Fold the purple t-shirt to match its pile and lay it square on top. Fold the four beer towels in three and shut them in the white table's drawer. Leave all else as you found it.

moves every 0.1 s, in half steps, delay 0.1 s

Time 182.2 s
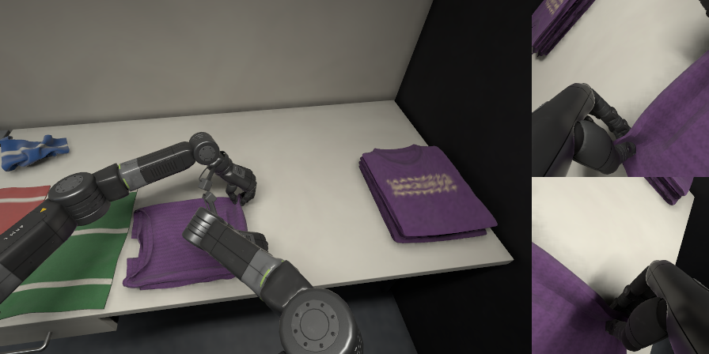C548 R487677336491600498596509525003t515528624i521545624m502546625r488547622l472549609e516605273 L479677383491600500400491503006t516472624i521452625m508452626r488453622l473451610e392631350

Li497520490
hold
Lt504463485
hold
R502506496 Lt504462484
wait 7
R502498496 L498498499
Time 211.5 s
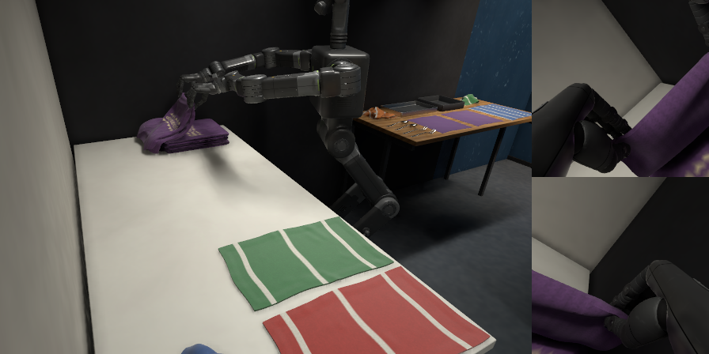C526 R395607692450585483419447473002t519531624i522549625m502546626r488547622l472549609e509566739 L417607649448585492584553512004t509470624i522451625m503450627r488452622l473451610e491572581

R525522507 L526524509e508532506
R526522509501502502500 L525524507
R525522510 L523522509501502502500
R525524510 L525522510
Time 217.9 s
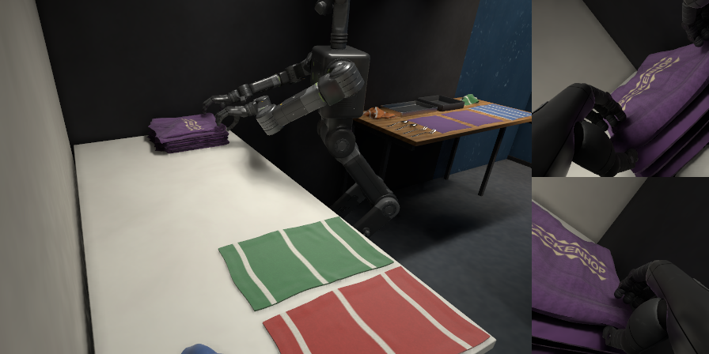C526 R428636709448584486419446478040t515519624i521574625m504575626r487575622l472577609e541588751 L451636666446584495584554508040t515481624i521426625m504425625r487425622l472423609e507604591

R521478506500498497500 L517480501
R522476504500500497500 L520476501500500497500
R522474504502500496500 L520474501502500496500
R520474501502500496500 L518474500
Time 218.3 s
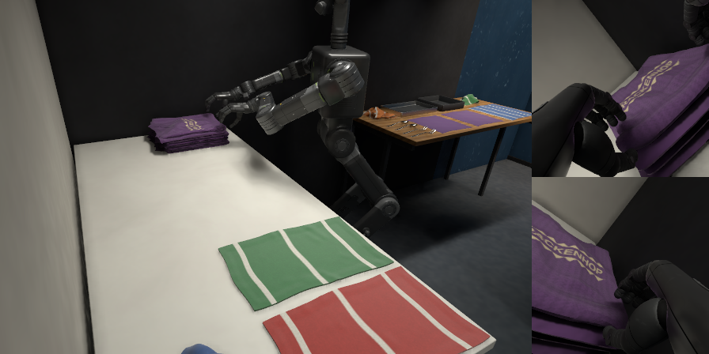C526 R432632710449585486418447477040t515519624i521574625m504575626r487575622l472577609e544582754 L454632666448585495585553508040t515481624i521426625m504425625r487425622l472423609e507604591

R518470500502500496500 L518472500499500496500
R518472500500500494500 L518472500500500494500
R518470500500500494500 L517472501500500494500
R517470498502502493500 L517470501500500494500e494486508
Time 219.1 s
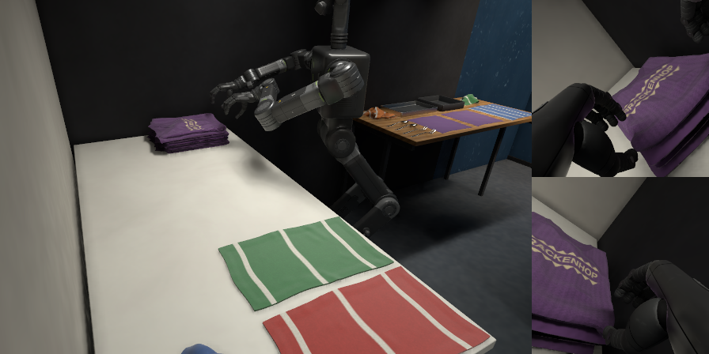C526 R439620711456589489414455478040t515519624i521574625m504575626r487575622l472577609e548569757 L461621667455589496589545508040t515481624i521426625m504425625r487425622l472423609e505601592

R509482495 L506480498e490478506
R506486495502500496500 L504486499500500497500e491482505
L503492497500500497500e495488504
hold
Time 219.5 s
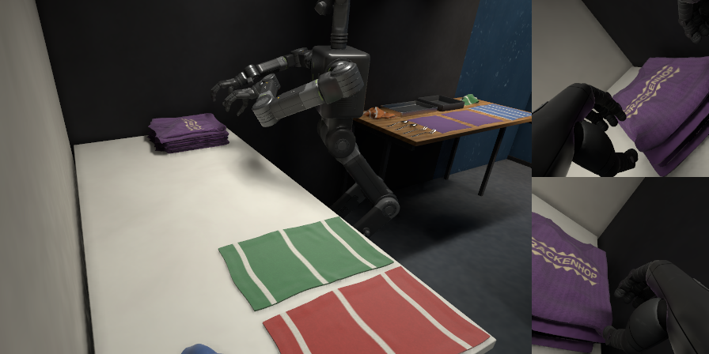C526 R441617710459591491412458478040t515519624i521574625m504575626r487575622l472577609e548567758 L462617667458591496590542509040t515481624i521426625m504425625r487425622l472423609e503597592

hold
hold
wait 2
B498503502
B494509505
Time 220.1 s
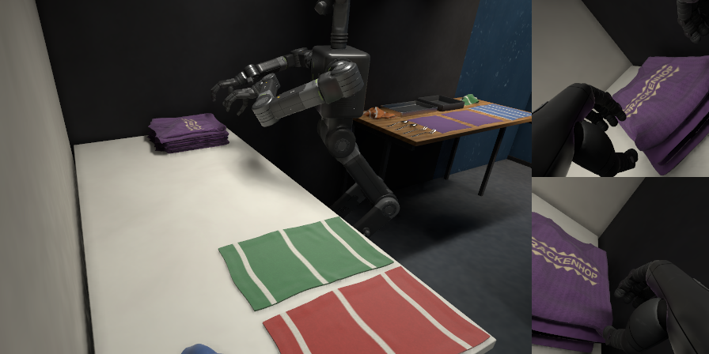C526 R440618710459591491412458478040t515519624i521574625m504575626r487575622l472577609e548567758 L463617667458591496590542509040t515481624i521426625m504425625r487425622l472423609e502596592

B490516508
R506492492 B486523511
B482529514
B478535517
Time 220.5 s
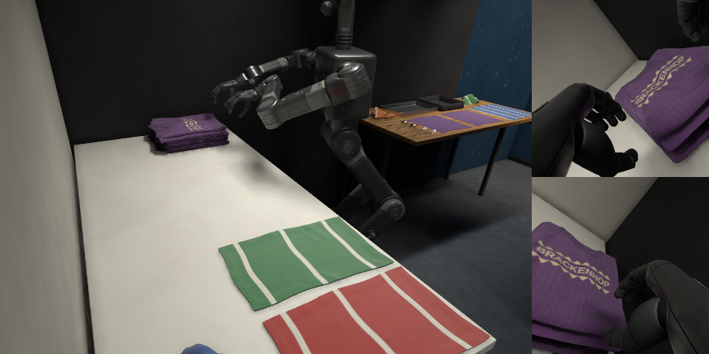C526 R443618699460591489412458476040t515519624i521574625m504575626r487575622l472577609e549567751 L467618657458591495590542511040t515481624i521426625m504425625r487425622l472423609e507596584

B475540519
B472544521
B469549524
B467552526
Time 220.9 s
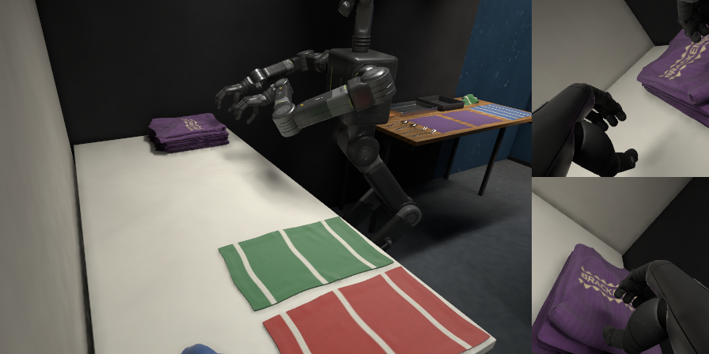C526 R452618673461591487414458470040t515519624i521574625m504575626r487575622l472577609e554567733 L478618633459591492589542517040t515481624i521426625m504425625r487425622l472423609e522596564

B465554526
B463557528
B462558529
B462558529
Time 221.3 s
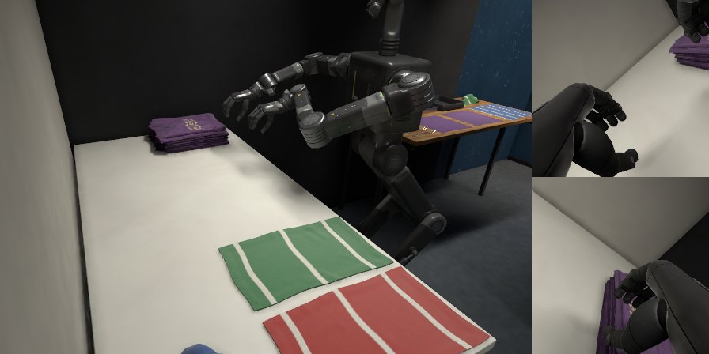C526 R466617640462591484417458463040t515519624i521574625m504575626r487575622l472577609e563567709 L495617601460591489588542524040t515481624i521426625m504425625r487425622l472423609e544596538

B462559529
B463558528
B464556527
B466553526
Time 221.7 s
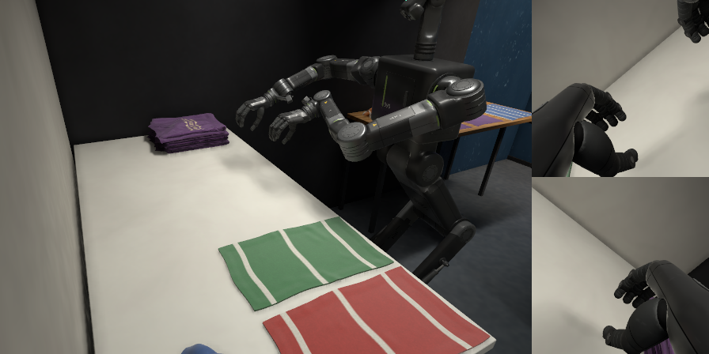C526 R484617606463591480420458456040t515519624i521574625m504575626r487575622l472577609e574567683 L516617570461591486585542532040t515481624i521426625m504425625r487425622l472423609e571596511

B468551525
B470547523
B472543522
B476537519
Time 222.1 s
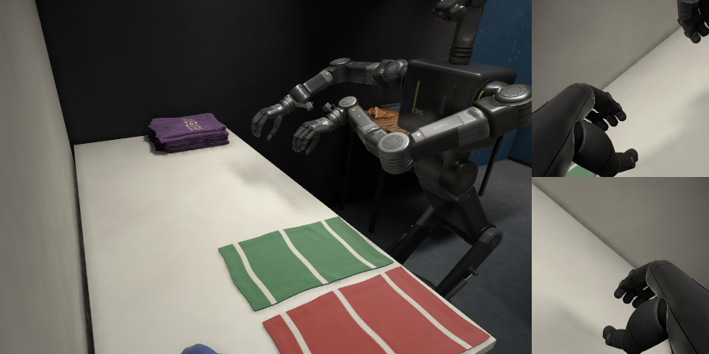C526 R501617579465591478424458450040t515519624i521574625m504575626r487575622l472577609e586567662 L536617546462591483582542538040t515481624i521426625m504425625r487425622l472423609e596596490

B479533516
B483527513
B487521510
B492514507
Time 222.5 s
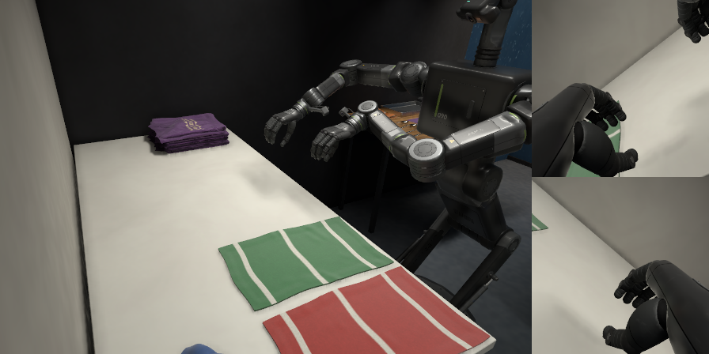C526 R513617563466591476427458447040t515519624i521574625m504575626r487575622l472577609e594567648 L550617531463591481580542542040t515481624i521426625m504425625r487425622l472423609e613596478

B495508504
hold
hold
hold
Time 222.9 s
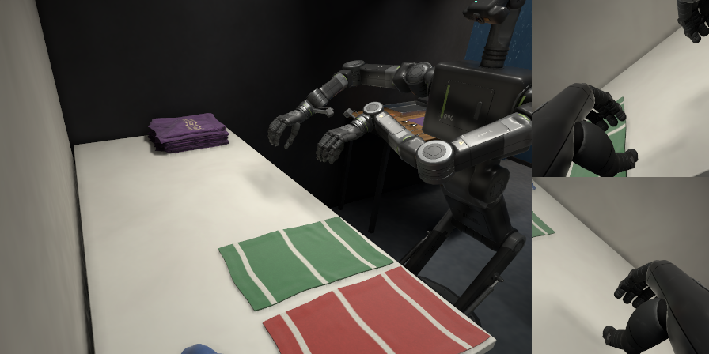C526 R516617559466591476427458446040t515519624i521574625m504575626r487575622l472577609e597567645 L553617528463591480580542543040t515481624i521426625m504425625r487425622l472423609e618596475

hold
hold
hold
hold
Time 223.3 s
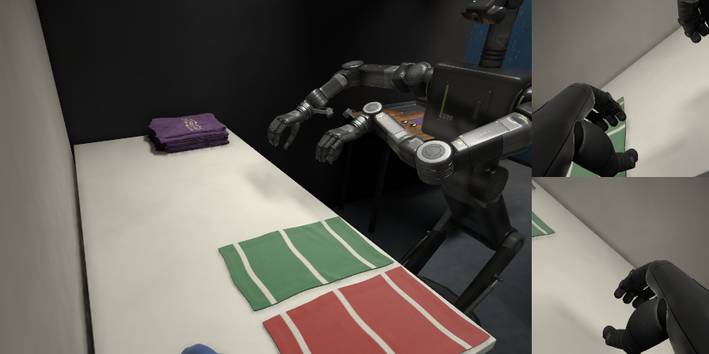C526 R516617559466591476427458446040t515519624i521574625m504575626r487575622l472577609e597567645 L552617528463591480580542543040t515481624i521426625m504425625r487425622l472423609e618596474

hold
R507498499500498500500 L505494488500498500500e495488491
R516498497500496500500 L508488472502496499500e490478477
R524498497500494500500 L512482455502494499500e490472461
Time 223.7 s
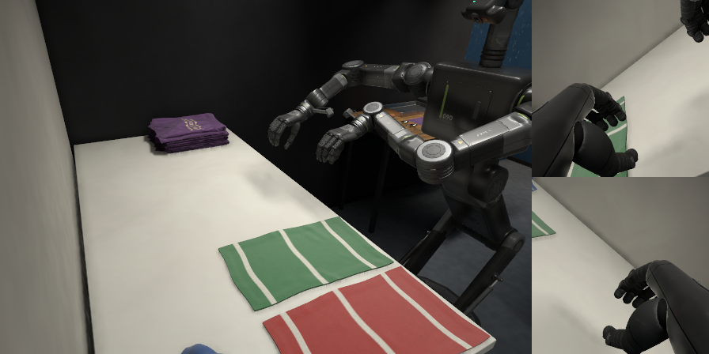C526 R516617559466591475428458445040t515519624i521574625m504575626r487575622l472577609e597567645 L553617527463591480580542544040t515481624i521426625m504425625r487425622l472423609e618595473

R530500498500494500500 L516478442500494497500e491468453
R538502498498492501500 L519472428500492497500e492458438
R546506498498490501500 L520468416502490496500e492444427
R547506496498488501500 L522468412502488496500e498440425
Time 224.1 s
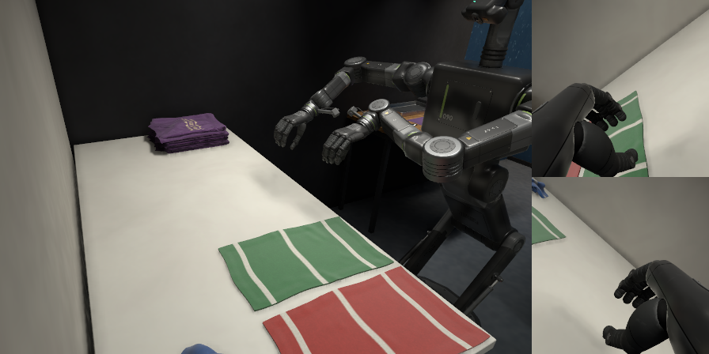C526 R523618559467591473431457442040t515519624i521574625m504575626r487575622l472577609e599563647 L556612514465591479578540548040t515481624i521426625m504425625r487425622l472423609e616588462

R547506496500488500500 L521466408502488496500e504438425
R544506496500490500500 L521468411502488496500e514454427
R544508496498490501500 L521468408503488495500e522472431
R543510492498488501500 L519468409503490495500e527480434
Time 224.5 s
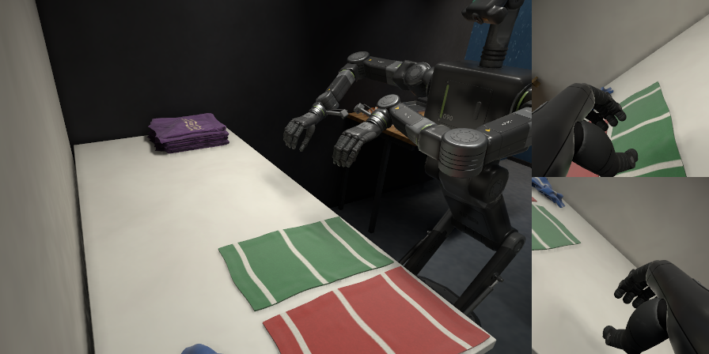C526 R532620558469590470436457437040t515519624i521574625m504575626r487575622l472577609e603559649 L561606495470593478575538555040t515481624i521426625m504425625r487425622l472423609e618577446

R542512493498490501500 L516468409502490496500e529458430
R540510492497490500500 L518470411503490497500e530430431
R540510492497490500500 L518468408503488497500e536410432
R539512490500490500500 L518470408502488496500e543414436
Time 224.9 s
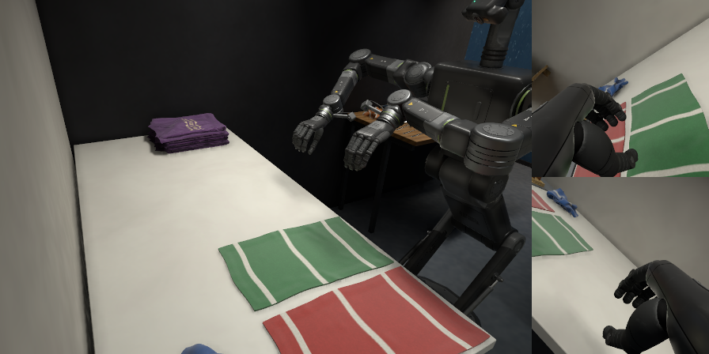C526 R541622557471589466441455433040t515519624i521574625m504575626r487575622l472577609e605557650 L564600476474594478571534561040t515481624i521426625m504425625r487425622l472423609e624568431

R536512490500490500500 L518470408502488496500e548442442
R535512488498490501500 L516472409505490496500e552470447
R535514488498490501500 L517472406505490496500e556482449
R534514487498492501500 L515472408503490497500e556486454
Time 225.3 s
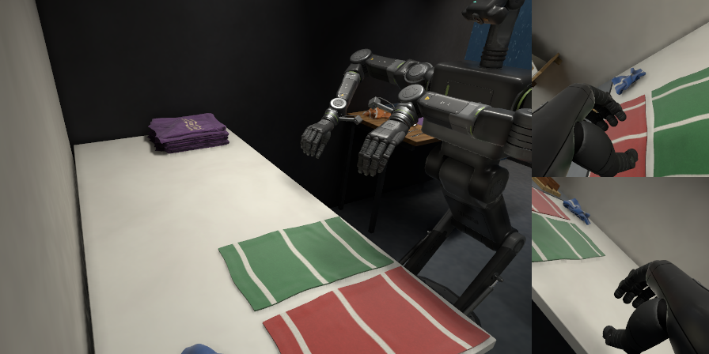C526 R548625555473589464446454429040t515519624i521574625m504575626r487575622l472577609e606557651 L568594457478595478567531567040t515481624i521426625m504425625r487425622l472423609e635556418

R534516484498492501500 L515472408503490497500e559490455
R534518484498490501500 L514474406503490497500e558490460
R532520485498490501500 L514474406503490497500e558492463
R532520485498492501500 L514472406503490497500e555488471
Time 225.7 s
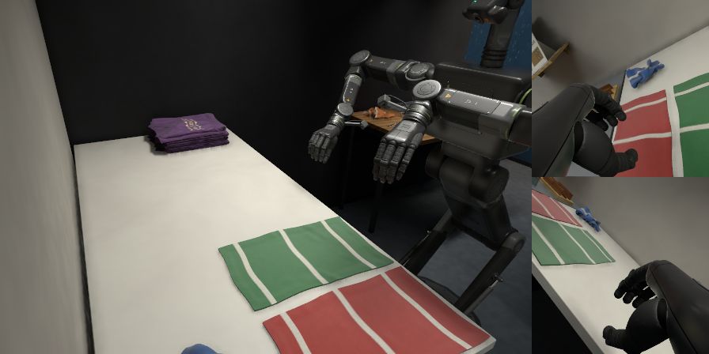C526 R555629552474588461451453426040t515519624i521574625m504575626r487575622l472577609e606559651 L571589438481596479563528573040t515481624i521426625m504425625r487425622l472423609e647553408

R532524485498492501500 L512476404505490496500
R530522482498492501500 L511474406505490496500
R531528481500492500500 L512478404505490496500
R530528482500492500500 L510476404503490497500
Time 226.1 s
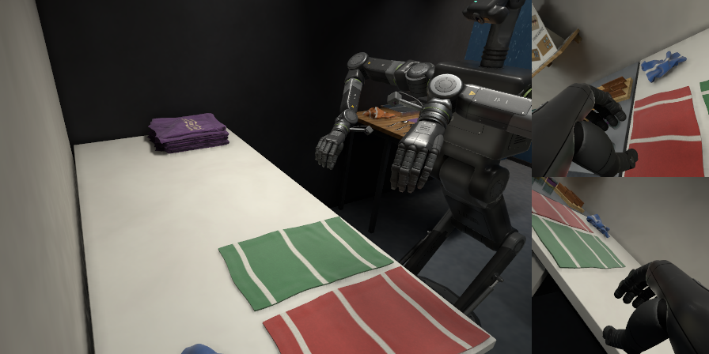C526 R562634549476588458456452424040t515519624i521574625m504575626r487575622l472577609e604561650 L574584419486597481558524578040t515481624i521426625m504425625r487425622l472423609e659552402

R530528482498492501500 L510476404503490497500
R527530482498492501500 L510476404503490497500
R525532481497492500500 L509478407503490497500
R521528482498494501500 L507480417504490499500
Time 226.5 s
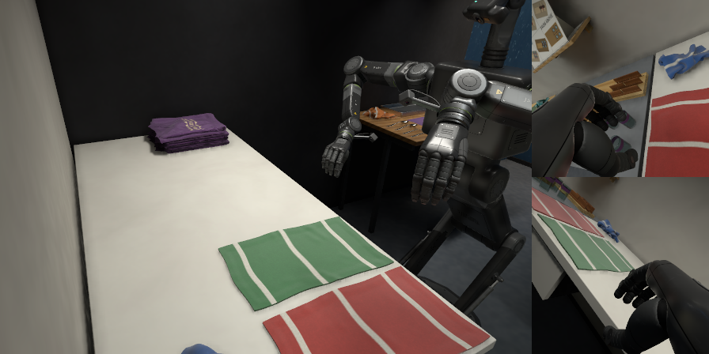C526 R568641545478587456461451422040t515519624i521574625m504575626r487575622l472577609e601564647 L576579399489598483553520583040t515481624i521426625m504425625r487425622l472423609e666551399

R519522486498494501500 L505484432504494499500
R515516490 L504488449502496499500
R509512492500498500500 L504490465500496500500
R505506496 L503494482
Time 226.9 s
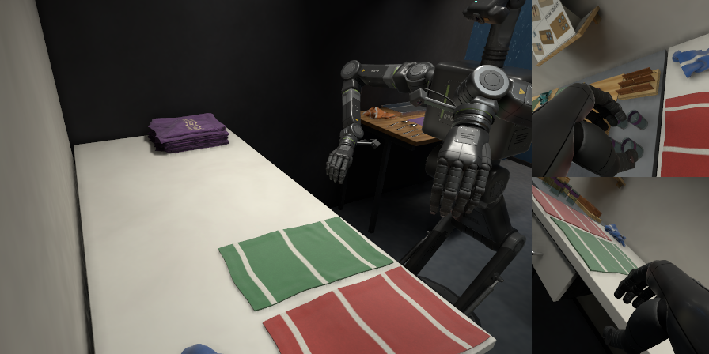C526 R571646542479587455464450421040t515519624i521574625m504575626r487575622l472577609e598568645 L577576386491598485549517585040t515481624i521426625m504425625r487425622l472423609e669551398

hold
hold
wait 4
R498498501 L500500500
hold
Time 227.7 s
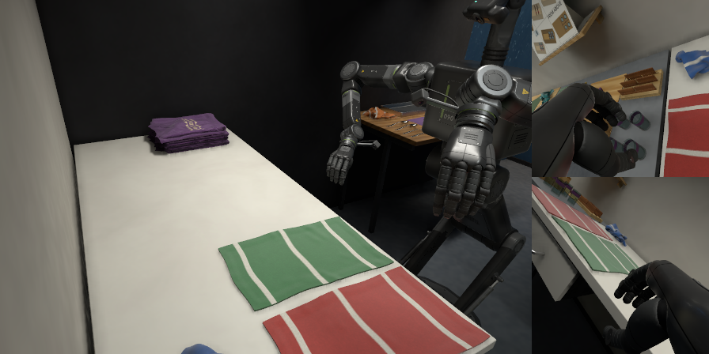C526 R571646542479587455464450421040t515519624i521574625m504575626r487575622l472577609e597569645 L577576384491598485549518586040t515481624i521426625m504425625r487425622l472423609e670551398

hold
hold
B502503500
B508510501
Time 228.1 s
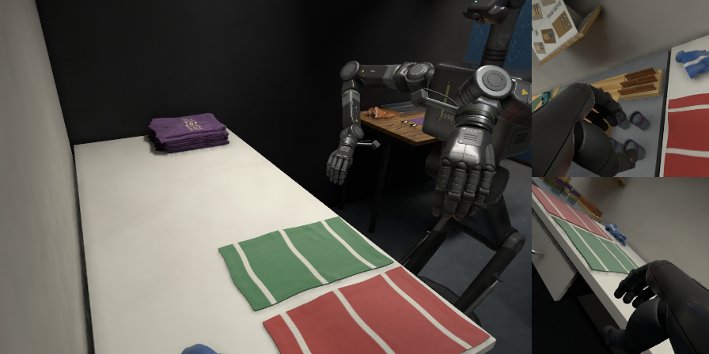C526 R571646542479587455464450421040t515519624i521574625m504575626r487575622l472577609e597569645 L577576384491598485548518586040t515481624i521426625m504425625r487425622l472423609e670551398

B517521502
R499500490 B525531503
B531539503
B535545504
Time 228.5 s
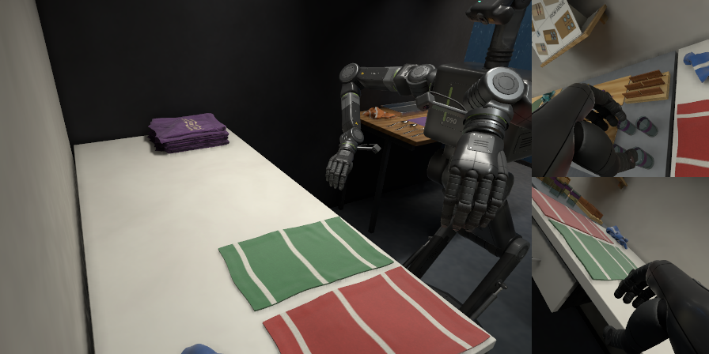C526 R569646529479586454465450421040t515519624i521574625m504575626r487575622l472577609e594569634 L576576371491598484548518586040t515481624i521426625m504425625r487425622l472423609e668551388

B537547504
B535545504
B533542503
B528535503
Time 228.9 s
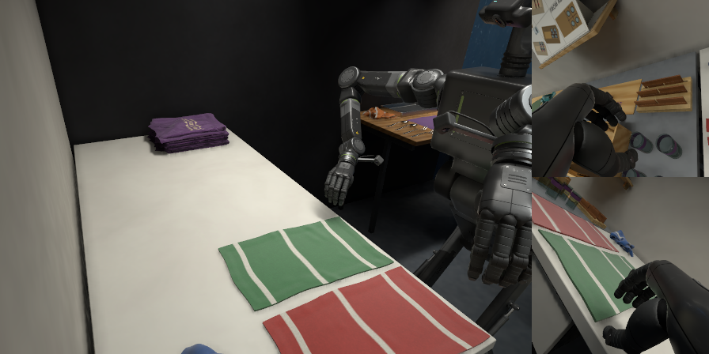C526 R563646501480587454465450420040t515519624i521574625m504575626r487575622l472577609e588569608 L572577343491598485547518587040t515481624i521426625m504425625r487425622l472423609e665551362

B522527502
B513517502
hold
hold
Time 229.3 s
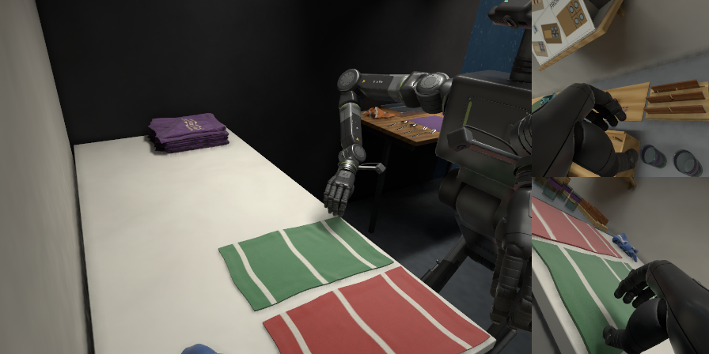C526 R561646487480587455466450420040t515519624i521574625m504575626r487575622l472577609e584569592 L570577329492599485546517587040t515481624i521426625m504425625r487425622l472423609e663551347

hold
hold
hold
hold
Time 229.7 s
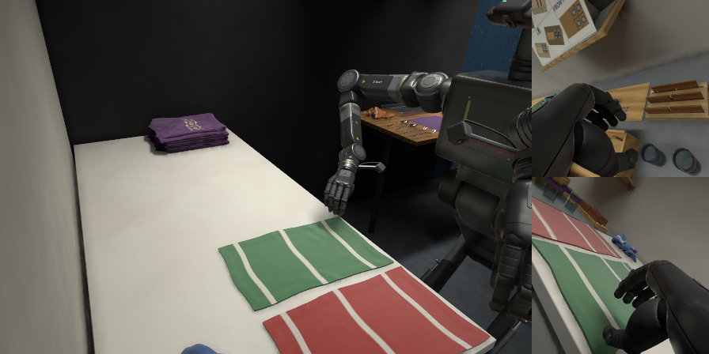C526 R561646489480586454466450420040t515519624i521574625m504575626r487575622l472577609e584569592 L571576332492598484546518587040t515481624i521426625m504425625r487425622l472423609e663551347

hold
hold
hold
R502496499502502499500t500498500i500502500m500502500r500502500l500502500 L505502512500502500500t500502500i500498500m500498500r500498500l501498500
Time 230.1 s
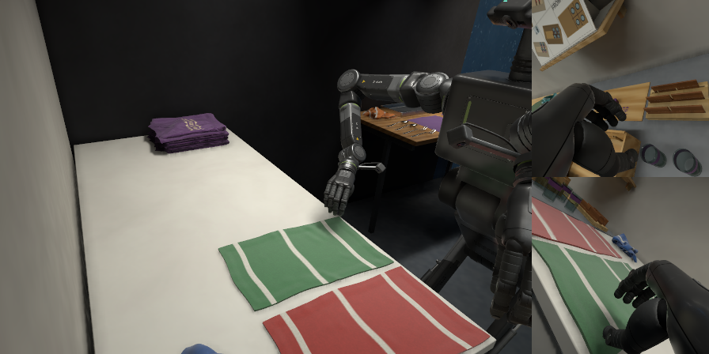C526 R561646488480587454466450420040t515519624i521574625m504575626r487575622l472577609e584569592 L571576331492598484546518587040t515481624i521426625m504425625r487425622l472423609e663551347

R502494496504504499500 L508508522500506500500
R503492492504508499500 L513516536502508499500m500499500
R505492490506510498500 L518520548502510499500
R505490488507512496500 L521526561502512499500
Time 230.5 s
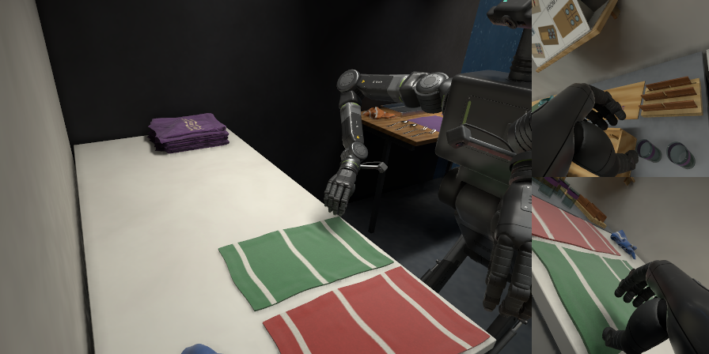C526 R561645488479588457462452421044t515517624i521576625m504577626r487576622l472579609e584569591 L572579337491599485550517585044t515483624i521424625m504424625r487423622l473421609e664552347

R505488485509514495500 L525534571503516497500
R507490486510516494500 L526538573504516499500
R505490485510516494500 L525540571504516499500
R507492483510516494500 L525542568503516497500
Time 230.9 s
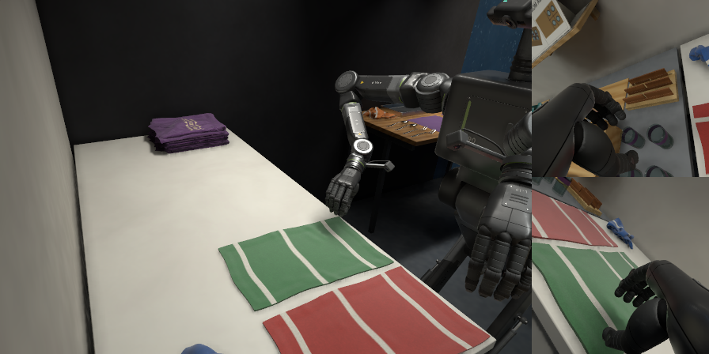C526 R562644485479591465452459422044t515517624i521576625m504577626r487576622l472579609e581570590 L577586351490599488559516579044t515483624i521424625m504424625r487423622l473421609e668555346

R507492483510516494500 L524544567503516497500e507508499
R505492485510516494500 L525546566503516497500
R506492482509514492500 L525544566503514497500
R506494482509514492500 L525548563505514496500
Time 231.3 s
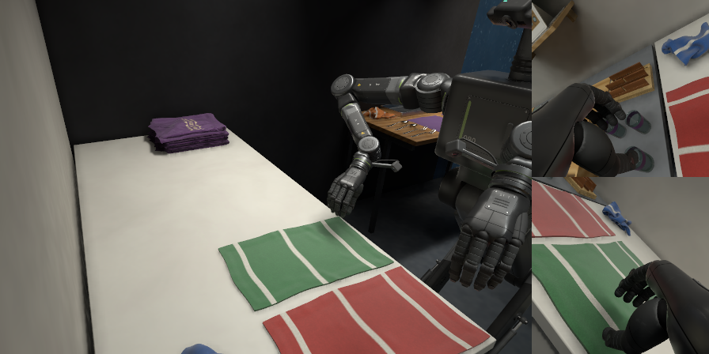C526 R563642482480595474442467426044t515517624i521576625m504577626r487576622l472579609e577573585 L582595366491599490568514572044t515483624i521424625m504424625r487423622l473421609e670558345

R506496482509516492500 L525548560505514496500
R506496482509516492500 L524552558503514497500
R507496481508516493500 L524550556503514497500
R506496482508516493500 L526552554502514496500
